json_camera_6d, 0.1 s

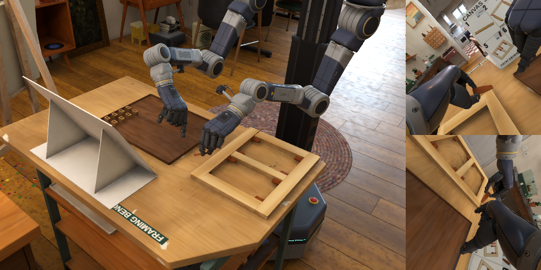R -104 -27 1240, -25 88 40, 76 43 -48, 66, tips 15 -9 124, 15 101 125, 6 43 74, -9 41 66, -21 40 59. L 12 50 1134, -28 89 35, 67 -8 74, 6, tips 15 -32 124, 16 -60 125, 6 -45 63, -10 -43 56, -22 -42 51. Base. Camera 778, 3 -82 -56
{"right": {"position": [-0.104, -0.027, 1.240], "rotation": [0.600, -0.182, 0.779, 0.760, 0.434, -0.484], "gripper": 0.066, "thumb": [0.015, -0.009, 0.124], "index": [0.015, 0.101, 0.125], "middle": [0.006, 0.043, 0.074], "ring": [-0.009, 0.041, 0.066], "little": [-0.021, 0.040, 0.059]}, "left": {"position": [0.012, 0.050, 1.134], "rotation": [-0.688, -0.440, 0.577, 0.670, -0.080, 0.738], "gripper": 0.006, "thumb": [0.015, -0.032, 0.124], "index": [0.016, -0.060, 0.125], "middle": [0.006, -0.045, 0.063], "ring": [-0.010, -0.043, 0.056], "little": [-0.022, -0.042, 0.051]}, "base": [0.000, 0.000, 0.000]}

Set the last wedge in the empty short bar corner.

{"right": {"position": [-0.090, -0.015, 1.225], "rotation": [0.587, -0.202, 0.784, 0.771, 0.436, -0.465], "gripper": 0.067, "thumb": [0.015, -0.009, 0.124], "index": [0.015, 0.102, 0.125], "middle": [0.007, 0.043, 0.073], "ring": [-0.009, 0.041, 0.066], "little": [-0.021, 0.040, 0.059]}, "left": {"position": [0.037, 0.059, 1.135], "rotation": [-0.780, -0.517, 0.353, 0.522, -0.226, 0.822], "gripper": 0.000, "thumb": [0.016, -0.042, 0.121], "index": [0.017, -0.050, 0.122], "middle": [0.006, -0.045, 0.064], "ring": [-0.011, -0.043, 0.056], "little": [-0.021, -0.041, 0.051]}, "base": [0.000, 0.000, 0.000]}
